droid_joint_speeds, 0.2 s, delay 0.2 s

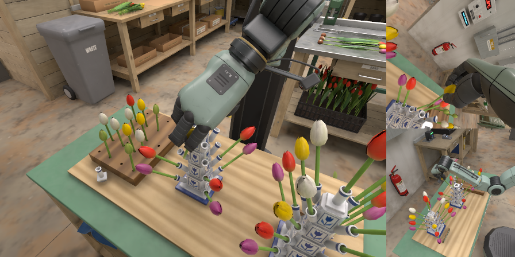R joints -10 38 86 -36 -95 5, 748 -17 1144, -13 -42 -90, 96 -29 -1, 20, tips 20 36 149, 30 74 149, 8 75 149, -13 50 71. Torso joints 785. Camera 1029 113 1431, -68 -32 -66, -41 91 -2

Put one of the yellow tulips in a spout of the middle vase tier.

[-0.09, 0.19, -0.39, -0.03, -0.05, 0.15, 0.96, 0.000, 0.000, 0.000, 0.000, 0.000, 0.000, 0.000, 0.000, 0.000, 0.000, 0.000, 0.000, 0.000]
